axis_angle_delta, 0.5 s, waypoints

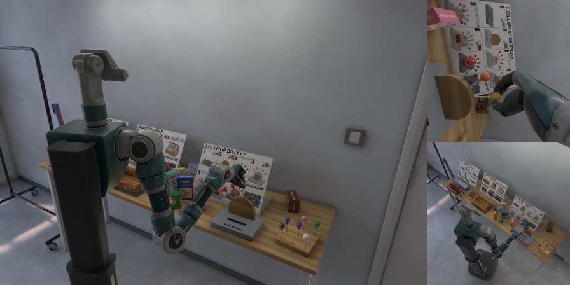R 408 -479 211, 29 -61 -73, 96 22 20, 17, tips 15 31 124, 24 63 125, 7 63 125, -10 43 56, -22 41 51. Base. Camera -792 -550 884, 92 16 -36, 17 -98 1

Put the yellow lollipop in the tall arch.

position: -0.2 -0.4 -1.1; rotation: 0.94 -0.33 -0.01 2.7; gripper: 0.2; thumb: 0.0 1.1 -0.3; index: -0.1 -0.4 -0.1; middle: -0.1 -0.6 -0.3; ring: 0.0 0.0 0.0; little: 0.0 0.0 0.0
base: 0.0 0.0 0.0
